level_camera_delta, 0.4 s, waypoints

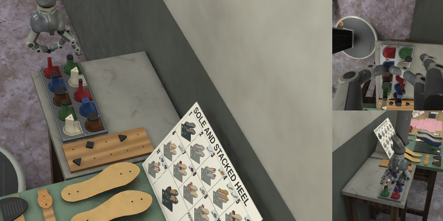R -254 1303 1411, 0 100 0, 93 0 37, 6, tips 0 -16 158, 30 94 176, 0 14 160, -30 94 176. Base. Camera 1437, 9 74 67, 99 -12 0

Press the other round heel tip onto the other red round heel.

R498518505500500500494t500505497i500501500m500492496r500501500 B500500500
